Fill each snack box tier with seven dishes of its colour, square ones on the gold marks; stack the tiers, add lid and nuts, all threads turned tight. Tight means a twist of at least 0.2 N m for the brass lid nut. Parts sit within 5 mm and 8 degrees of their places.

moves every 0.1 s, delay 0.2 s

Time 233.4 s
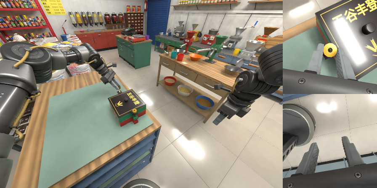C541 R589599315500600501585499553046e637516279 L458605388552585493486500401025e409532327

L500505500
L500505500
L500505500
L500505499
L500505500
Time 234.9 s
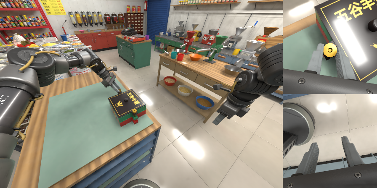C541 R588599315500600501582499558039e636516279 L458611388552585493486500401029e408537328

R478500505500466500500 L500503502499473518500
R476500505500462500500 L499503502497462522500
R476500505500461500500e481491517 L499502501493457524500
R475500506500461501500e480490516 L499502499490454523500
R476500506500461501500 L500502498489453518500
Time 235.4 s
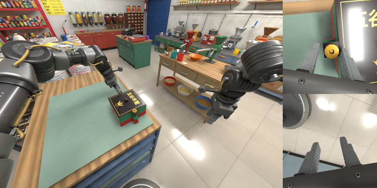C541 R578598318501600500537500593039e630513288 L458613389526596507531499405040e411532327

R476500506500461500500 L500502498490453511500
R475500506500461500500 L500501498493453505500e534509502
R473499506500461500500 L499500499497453502500
R473499505500461500500e479494514 L499499499500454501500e504502500
R475499505500462501500e479494513 L500500499500458500500e499500500
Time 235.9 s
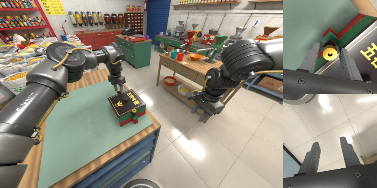C541 R564599321500600500465500594039e618509296 L457613388500600500593500463040e435534330

R476500505500462501500e480495512 L500500500500468500500
R476500506500461500500 L501500500500479500500
R476501506501461500500 L501500500500490500500e500500500
R475500506501460501500 L499500500
R475499506500461501500
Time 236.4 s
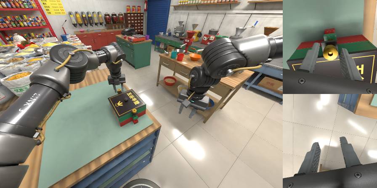C541 R551599325500600500412501548039e606507304 L457613388500600500598500521040e437535330

R475500505500461500500
R475500506500461500500e474495508
R475500506500461500500
R475499506500461500500
R476500505500461500500
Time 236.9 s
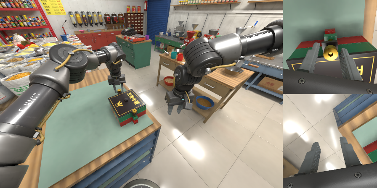C541 R538599328500600500403500477039e594505310 L457613388500600500598500522040e437535330

R476500505500461501500
R475500506500462501500e476495503
R475499506501461501500
R475499506501461500500
R476500505500461500500
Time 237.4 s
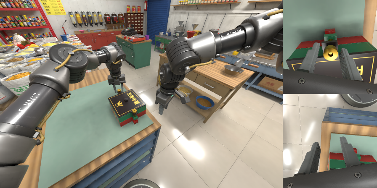C541 R525599331500600499442500418039e581504313 L457613388500600500598500522040e437535330

R476500505500461500500
R476500506500461500500
R475500506500461500500e473495498
R475500506500461501500e473495497
R475499505500461501500
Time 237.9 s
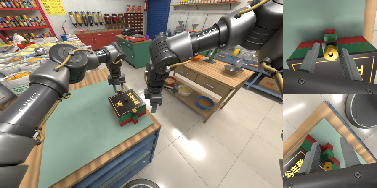C541 R512599334501600500512499401039e567502315 L457613388500600500598500522040e437535330

R475500505500461500500
R475500506501461500500
R475501506500461500500
R476503505500461500500
R478510505500464501500
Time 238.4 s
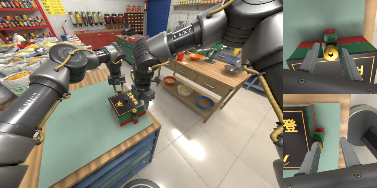C541 R498599338500600500575500433039e552501313 L457613388500600500598500522040e437535330

R480517505500468501500
R485526504500476500500
R491529502500485500500
R496524500
R499514500501498501500
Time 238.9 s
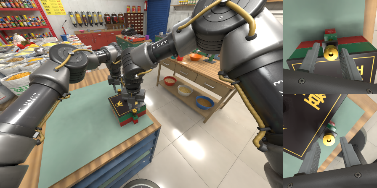C541 R488607340501600500599499484039e539505313 L457613388500600500598500522040e437535330

R501506499
R501502500
R500500500
hold
hold
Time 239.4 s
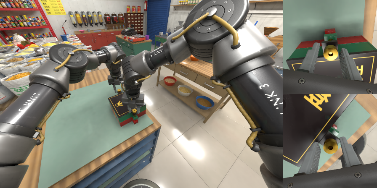C541 R488613340500600500599500488039e537509315 L457613389500600500598500522040e437535330

hold
hold
R500500500500525500483 L501499500500525500483
R500500500500550500500 L501500500500549500500
R501500499500560500500 L501500499500559500500
R501500500500560500500 L499500499500560500500
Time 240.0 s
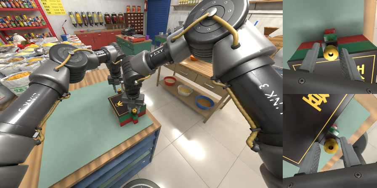C541 R488613340500600500599500484039e537510316 L457613388500600500598500518040e437534330

R500500499500560500500 L500500499500561500500e499495499
R500500499500560500500 L500500499500560500497e501500500
R500500499500560500500 L500499499500560500497e501500500
R500500499500559500500 L500499499500560500500e500500500
R500500499499560500500 L501499499500560500500e500500500
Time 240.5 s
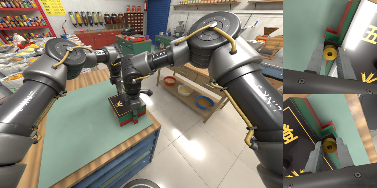C541 R488613340500600500519500402025e542517320 L458613388500600500552500414025e437531329

R500500499500561500500 L501499499500560500500e500498499
R500500498500560500500 L501499499500560500500e501501500
R500500498500559500500e502503502 L501499499500560500500e500500499
R500500498500559500500e500499500 L501499499500560500500e499499499
R500500498500560500500e500498499 L501499499500560500500e499500500
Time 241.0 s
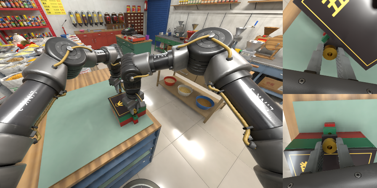C541 R488613340500600500421500439025e544524324 L458613388500600500446500416025e437531329

R500500498500560500500e500498499 L501499499500559500500e499500500
R499500498500560500500e500500500 L501499499500560500500e498500499
R499500498500560501500e500501500 L501499499500560500500e499500500
R499500498500559501500e501501500 L501499499500560500500e499500500
R499500498500559500500e499499499 L501499499500560500500e499500500
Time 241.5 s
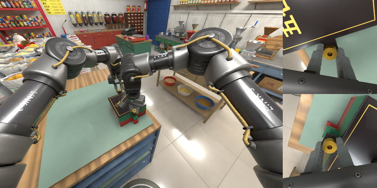C541 R488613340500600500406500534025e544524323 L458613388500600500400500500025e437530329

R499500498500560500500e500501500 L501499499500560500500e499500500
R498500498500561501500e500500500 L501499499500561500500e499499500
R498500499500561501500e500502501 L501499499500561500500e500499500
R498499499500560501500e499499500 L501499499500560500500e499499499
R498499499500551500510 L501498499500551500510
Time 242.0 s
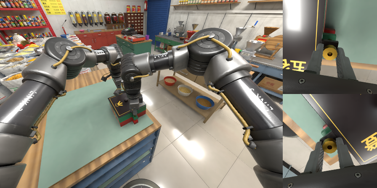C541 R488613340500600500500500600025e544524324 L458613388500600500466500594025e436530329

R498499499500511500500 L501498499500511500500
R499499499500467501500e498490496 L501498499500467500500
R499500499500444501500 L501498499500444499500
R500500500500440500500 L499500499500440499500
R500500501500439500500e495485493 L499500500500439500500e501508502
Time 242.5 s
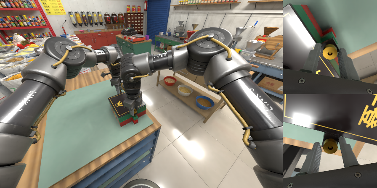C541 R488613340500600500540500592035e544523323 L458613388500600500506500600035e437531329

R500500501500440500500 L500501500499440500500e504504501
R500499500500439501500 L501500500500440500500e502500500
R500499499500440501500 L500500499500440500500e500499500
R500499499500440500500 L500499499500440500500e500499500
R500499500501441500500e495492494 L500499500500440500500e501499500
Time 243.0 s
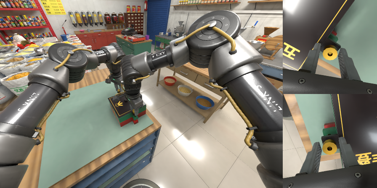C541 R488613340500600500444500583035e541515319 L458613388500600500419500559035e437534330

R500500500500440500500 L500500500500440500500e501500500
R501500500500440500500e500499500 L500500500500440500500e500500500
R500499500500440500500e502502502 L500500500500440500500e500500500
R501500500500441500500e501501501 L500500500500440500500e501499500
R500501499500440500500e501500500 L500500500500440500500e501500500
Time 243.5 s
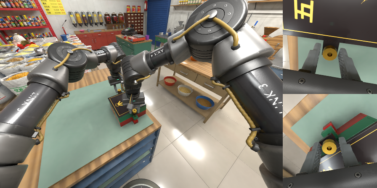C541 R488613340500600500401500486035e538511317 L458613388500600500412500453035e437534330

R500500500500440501500e502501501 L500499499500440500500e501500500
R500499500500440500500e500499500 L500500499500441500500e501500500
R500500500500439500500e499500500 L500500500500440500500e501499500
R499500499500440500500e499500500 L500500500500440500500e501500500
R500500500500440500500e500500500 L500499500500440500500e500500500
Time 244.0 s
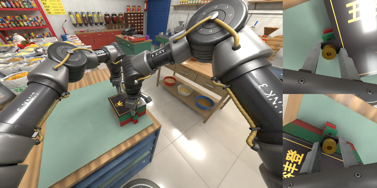C541 R488613340500600500468500405035e539511317 L458613388500600500502500400035e437534330

R500499500500440500500e500501500 L500500499500440500500e500501501
R500500500500440500500 L500500499500439500500e500500500
R500500500500440500500 L500500500500439500500e500500500
R500500500500444500500 L500499500500444500500
R500499499500465500500 L500500499500465500500e500501500
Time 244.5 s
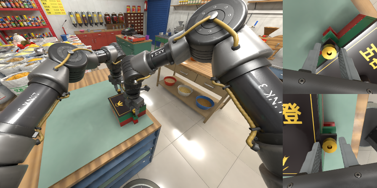C541 R488613340500600500578500438035e538511316 L458613388500600500595500468035e437534330

R500499500500487500500
R501500500 L500500500500498500500
hold
hold
R499500500500525500487 L500499500500525500487
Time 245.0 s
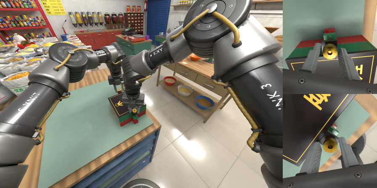C541 R488613340500600500599500488035e536507314 L458613388500600500598500522035e437534330

R499500500500550500500 L500499500500550500500
R500500500500559500500 L500499500500559500500
R500500500500560500500 L500501499500560500500e498494499
R500500500500560500500 L501500500500561499500
R500499499500560500500 L501500499500560500500e500499500
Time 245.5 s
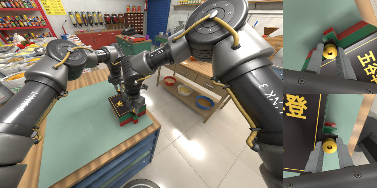C541 R488613340500600500583500444025e538511317 L458613388499600500597500476026e437531329

R500499499500561500500 L501500499500560500500e501503501
R500499499500560501500 L501500499500560500500
R500499499500560501500 L502500499500561500500e501500500
R500499499500560500500 L502500499500561500500e501504501
R500499498500560500500 L502500499500560500500e501503501
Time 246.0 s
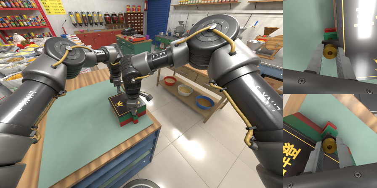C541 R488613340500600500476500403025e542518321 L458613388500600500511500401025e436530329

R500499498500560500500e504510505 L502500498500560500500e500500500
R500499498500560500500e501504502 L501500498500560500500e499499500
R500499498500560500500e500499499 L501500498500560500500e500500501
R500499498500560500500e500500500 L501500498499560500500e500501499
R500499498500561500500e500500500 L501500498499561500500e500501500
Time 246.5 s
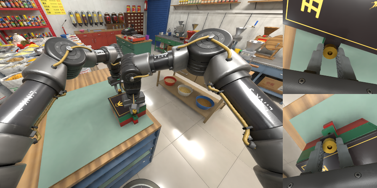C541 R488613340500600500402500478025e544524323 L458613388500600500415500447025e436530329

R499499498500561500500e500501500 L501500498500561500500e500501501
R499499498500560501500e500498499 L501500498500560500500e499501500
R499499498500560501500e500499499 L500500498499560500500e500500500
R499499498500560500500e499498499 L500500498499560500500e500500500
R499499499500560500500e499501500 L500500498500560500500e500500501
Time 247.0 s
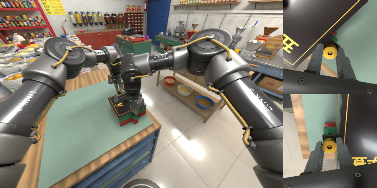C541 R488613340500600500429500571025e544524324 L458613388500600501410500543025e436530329

R499499499500560500500e500500500 L500500498500560500500e500501500
R499499499500560501500e500499499 L500499498500560500500e501499501
R499499499500552501510e499497499 L500499499500552500510
R499499499500511500500 L500499499500511500500
R499499499500466500500 L500499499500466500500
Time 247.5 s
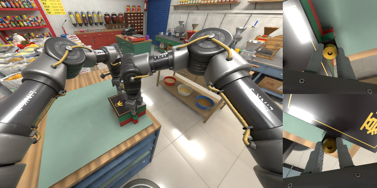C541 R488613340500600500543500590025e544524324 L458613388500600500510500600025e436530329

R499499500500444500500e496487494 L499500500500443500500
R500500501500439500500 L500501500500439500500
R500500500500440500500e495485492 L500500500500440500500e502507502
R501500500500440500500 L500500499500440500500e500501500
R501499499500440500500 L500499499500440500500e501499500
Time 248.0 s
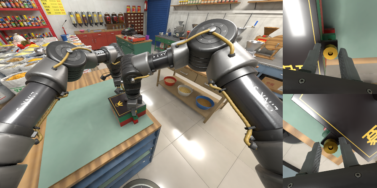C541 R488613340500600500496500600035e542519321 L458613388500600500462500593035e436534330

R500499499500440500500 L500499500500440500500e501500500
R500499500500440500500 L500500500500439500500e501500500
R500500500500440500500e497495496 L500500500500440500500e500501500
R500500500500440500500e501501501 L500499500500440500500e500500500
R500500500500440500500 L500500500500440500500e500500500
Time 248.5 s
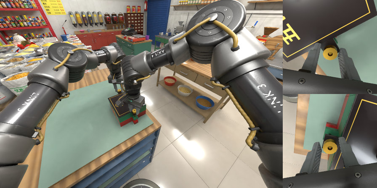C541 R488613340500600500414500550035e539512317 L458613388500600500402500518035e437534330

R501500500500440500500e500499499 L500500500500441500500e500499500
R500500500500440500500e502502502 L500500499500440500500e500500500
R500500500500441500500e502501501 L500499500500440500500e501499500
R500500500500440500500e500500500 L500500500500440500500e501500500
R500500500500440500500e501502501 L500500500500440500500e500500500
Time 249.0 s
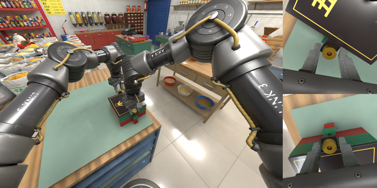C541 R488613340500600500423500436035e539511317 L458613388500600500450500414035e437534330

R500499500500441500500 L500500499500441500500e500500500
R500500499500440500500e500499499 L500500499500440500500e500500500
R500500499500439500500e502502502 L500499500500439500500e500500500
R500500500500439500500e501502502 L500499500500439500500e500500500
R500500501500439500500e500500500 L501500500500440500500e500500500
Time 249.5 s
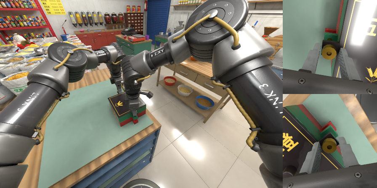C541 R488613340500600500512500401035e538511316 L458613388500600500545500411035e437534330

R500500500500441500500 L500500500500441500500e500501500
R500499499500445500500 L500500500500444500500
R500499499500464500500 L500500499500464500500e501504501
R500500500 L500500499500487500500
R500500501500498500500
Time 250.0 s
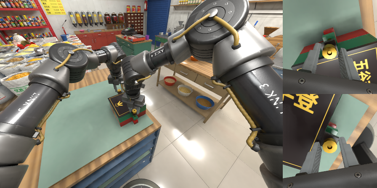C541 R488613340500600500594500466035e537509315 L458613388500600500600500500035e437535330

hold
hold
R500500499500525500487 L500500500500525499487
R500500499500550500500 L500500500500549500500
R501500500500560500500 L500500500500559500500
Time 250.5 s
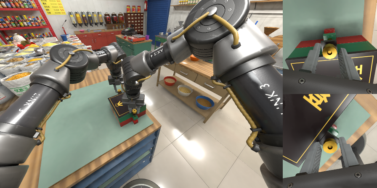C541 R488613340500600500599500487035e537509315 L458613388500600500598500521035e437535330

R500500500500559500500 L501499500500560500500
R500500500500560500500 L501499500500561500500e499494498
R501500500500561500500 L501499499500560500500e499498499
R501500500500560500500 L501499499500560500500e500500500
R501500499500560500500 L501499499500560500500e500500500
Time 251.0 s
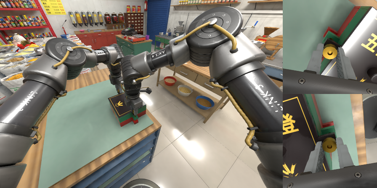C541 R488613340500600500551500414025e541515319 L458613388500600500577500436026e437531329

R501500499500561500500 L501499499500560500500e500500500
R501500499500560500500 L501499499500560500500e501500500
R501500498500560500500 L502499499500560500500e501501500
R501499498500560500500e503505502 L502499498500560500500e499499500
R500499498500560500500e501499500 L501499498500560500500e499499500
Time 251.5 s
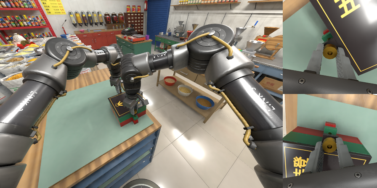C541 R488613340500600500436500423025e544523323 L458613388500600500466500406026e437531329

R500499497500560500500e500498499 L501499498500560500500e499501500
R500499497500560500500e500500500 L501499498500560500500e499500500
R500499497500559500500e501501500 L501499498500560500500e500500500
R499499497500559500500e500498499 L501499498500560500500e500499500
R499499498500560500500e499499500 L501499498500560500500e500500500
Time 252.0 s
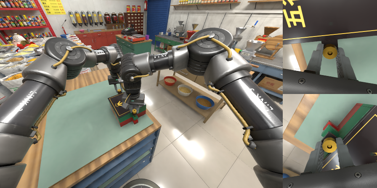C541 R488613340500600500403500523025e544524323 L458613388500600500401500488026e436530329

R499499498500560500500e499498499 L500499498500560500500e500501501
R498499498500560500500e500501500 L500499498500560500500e500500500
R498499498500561500500e500499500 L500499498500560500500e501500500
R498499499500560501500e500499500 L500499498500560500500e501500500
R498499499500560501500e500499500 L500499498500560500500e501498500
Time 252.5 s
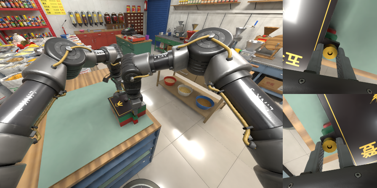C541 R488613340500600500477500597025e544524324 L458613388500600500445500584026e436530329

R498499499500552500510 L500499499500552500510
R498499500500511500500 L500498499500511500500e501503501
R498499500500466501500 L499498499500467500500
R500500500500444501500e497485494 L499500499500444500500
R501500500500440500500 L500501500499440500500e503509502
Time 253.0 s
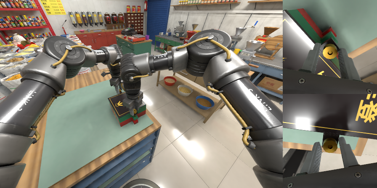C541 R488613340500600500560500580034e544525324 L458613388500600500529500596036e436530329

R500499499501440500500 L500501499499439500500e503505501
R500499499500440500500 L500499500500440500500e501501500
R500500500500439500500 L500499500500440500500e500500500
R500500500500440501500 L500500500500440500500e500499500
R500500500500441500500 L500500500500440501500e500498499
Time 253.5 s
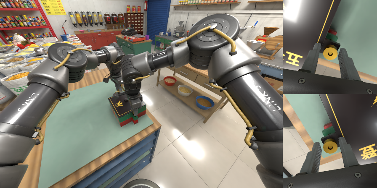C541 R488613340500600500453500588035e541517320 L458613388500600500426500567036e437534330

R500499500500440500500 L500500500500440501500e499499499
R500499500500440500500e498495497 L501499499500440500500e500501500
R500499500500440501500e503502502 L500499499500439500500e500501500
R500500500500440501500 L500500500500440500500e500500500
R500501500500440500500e499499499 L501500501500440500500e500500500
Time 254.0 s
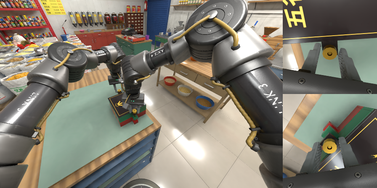C541 R488613340500600500400500497035e538511317 L458613388500600500407500463036e437534330

R500500500501440500500e501503502 L500500500500440500500e501500500
R500500500500440500500e502502502 L499500499500440500500e501500500
R500500499500440500500e500500500 L500500500500440500500e500500500
R500500499500440500500e500501501 L500500500500440500500e500500500
R500499500500440500500 L500500499500440500500e500500500
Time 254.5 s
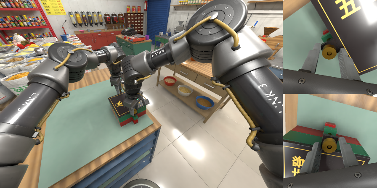C541 R488613340500600500458500409035e539511317 L458613388500600500491500400036e437534330

R500499500500440500500e499499499 L500499499500440500500e500500500
R500500500500439500500e502503502 L500499500500440500500e500500500
R501500500500440500500 L500500500500440500500e500499500
R500500500500440500500 L501500500500440500500e500500500
R500500500500445500500 L500500500500444500500
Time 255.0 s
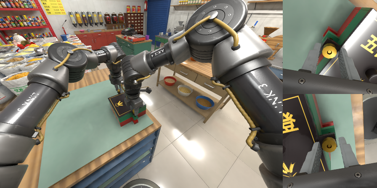C541 R488613340500600500563500422035e539511317 L458613388500600500586500448036e437534330

R500499499500465500500 L499499499500464500500
R500499500500487500500 L500500499
R500500500500498500500
hold
R500500500500504500487 L500500500500504500487
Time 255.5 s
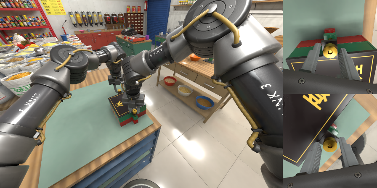C541 R488613340500600500599500487035e536508314 L458613388500600500598500522036e438536330

R500500500500525500500 L500500500500525500500e497492498
R500500500500547500500 L500499500500547500500
R500500500500558500500 L500499500500557500500
R500500500500561500500 L501499500500560500500
R500500500500560500500 L501499500500560500500e500494498
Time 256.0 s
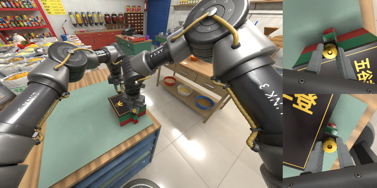C541 R488613340500600500589500454025e537510316 L458613388500600500599500487025e437533330

R500500499500559501500 L501499500500560500497e500500500
R500500499500560501500 L501499499500560500500e500502501
R500500499500560500500 L501499499500559500500
R500500499500560500500 L501499499500559500500e501499500
R500500499500560500500 L502499499500560500500e501501500
